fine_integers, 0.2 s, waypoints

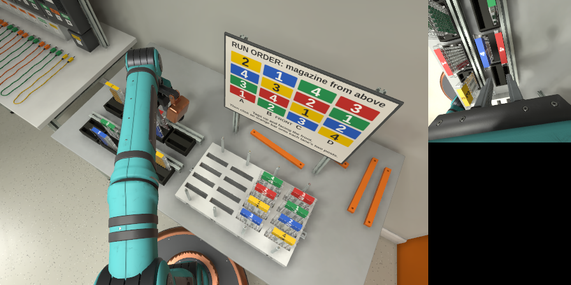R 451 355 176, 0 -1 -100, 100 7 0, 29. Base. Camera 154 -116 905, 37 31 -88, 59 -81 -3
45080,35529,17567,21408,22904,-92,2935,0,0,0

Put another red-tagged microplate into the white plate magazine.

46323,40867,14537,21444,22948,-15,2935,0,0,0
